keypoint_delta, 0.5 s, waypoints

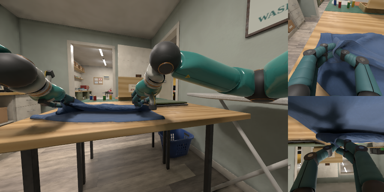R -12 52 418, -26 54 80, -95 0 -31, 0, tips 0 -5 142, 12 7 145, -12 5 144. L -350 56 414, -28 42 87, 95 -1 31, 0, tips 0 6 142, 12 -8 144, -12 -8 145. Base. Camera 110, 0 6 100, 100 0 0

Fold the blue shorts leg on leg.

R504502490501499500501499500t500520488i500481491m500485492 L501501497501501499501501499t500480488i500517492m500518491 B500500500
